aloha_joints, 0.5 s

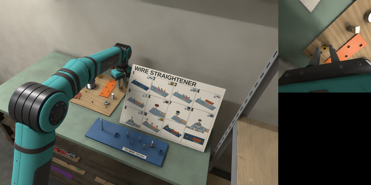R joints 20 23 83 0 74 -58, 829 -286 33, 0 0 -100, -62 79 0, 29. Camera -41 -347 763, 74 -4 -67, 1 -100 7
[0.357, 0.406, 1.443, 0.002, 1.289, -1.021, 0.26]

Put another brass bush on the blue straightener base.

[0.358, 0.409, 1.457, 0.002, 1.272, -1.021, 0.26]
